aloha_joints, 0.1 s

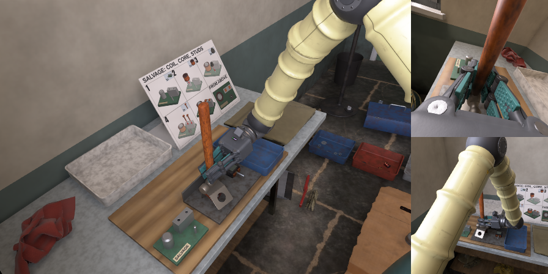R joints 134 -10 5 106 -103 83 26, 643 103 131, -31 92 -25, 95 32 0, 17. Torso joints 525. Camera 100 297 718, 74 -26 -62, -39 -92 -8
[2.335, -0.168, 0.088, 1.853, -1.792, 1.451, 0.462, 0.16, 0.525]

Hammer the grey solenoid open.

[2.393, -0.165, 0.092, 1.868, -1.793, 1.463, 0.502, 0.00, 0.525]
